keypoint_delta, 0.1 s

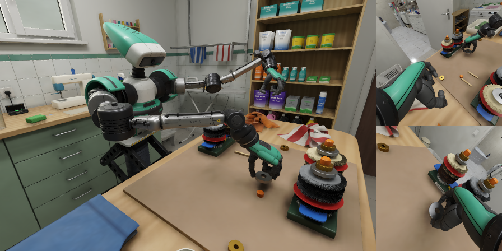R 230 359 494, 3 100 7, 97 -1 -24, 30, tips 15 15 124, 15 76 125, 7 44 68, -10 40 61, -21 39 55. L 370 183 860, -37 91 -20, -46 1 89, 24, tips 16 -20 107, 16 -74 108, 6 -43 74, -10 -40 66, -21 -39 60. Base. Camera 413, -1 35 94, 100 3 0

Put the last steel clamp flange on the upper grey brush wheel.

R487470528513501497484501504t501515498i501486497m500500497r500501497l500500498 L500500500497500505501500497t501500500i500500500m500500500r500500500l500500500 B500500500
